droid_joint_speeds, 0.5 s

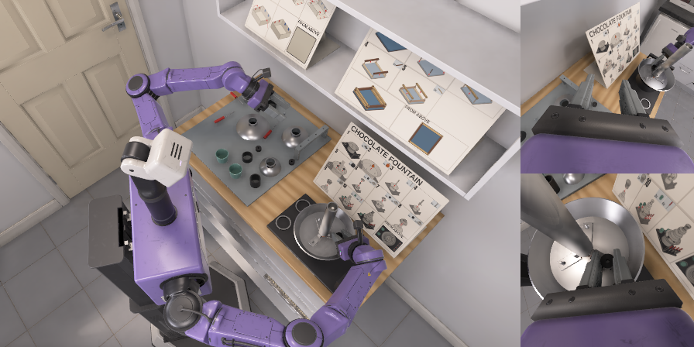R joints 98 33 65 75 134 64 -98, 577 -53 115, -8 72 -69, 99 12 0, 24. L joints 83 107 117 128 99 55 -24, 471 342 336, 73 -43 -53, -51 -86 0, 47. Torso joints 778. Base. Camera 200 -490 1325, 12 52 -85, 98 -22 0

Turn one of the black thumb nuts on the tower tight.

[0.01, -0.01, -0.01, 0.00, -0.01, 0.01, 0.01, 0.58, 0.00, 0.00, 0.00, 0.00, 0.00, 0.00, 0.00, 0.50, 0.000, 0.000, 0.000, 0.000]
